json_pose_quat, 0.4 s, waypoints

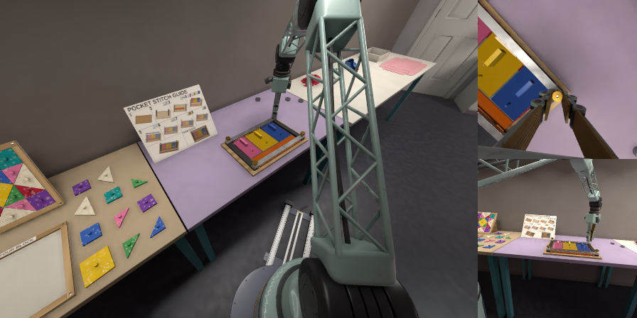R 951 -255 78, -1 0 -100, 90 -44 0, 25. Base. Head -13 48. Camera 57 192 705, 66 -15 -74, -23 -97 0
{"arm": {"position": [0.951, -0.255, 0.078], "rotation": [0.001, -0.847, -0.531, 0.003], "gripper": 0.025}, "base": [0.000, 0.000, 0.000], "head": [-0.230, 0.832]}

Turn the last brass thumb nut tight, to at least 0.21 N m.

{"arm": {"position": [0.953, -0.255, 0.078], "rotation": [0.000, -0.974, -0.225, 0.000], "gripper": 0.015}}
